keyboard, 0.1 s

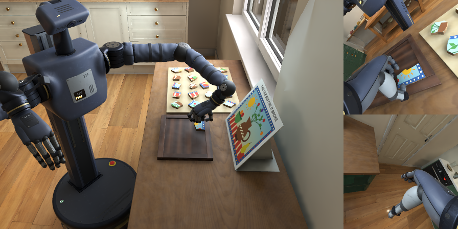R -363 578 580, 0 100 0, 77 0 -64, 96, tips 15 -12 123, 21 106 124, 4 106 125, -13 107 122, -28 104 102. L 130 849 1045, -1 100 -1, 100 1 7, 29, tips 16 -17 107, 16 -77 108, 6 -43 74, -10 -40 65, -21 -39 58. Base. Camera 891, -1 61 79, 100 1 0

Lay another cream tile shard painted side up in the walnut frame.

L> d5 r7 w13 q5 z5 thumb 0 2 1 index 0 -1 1
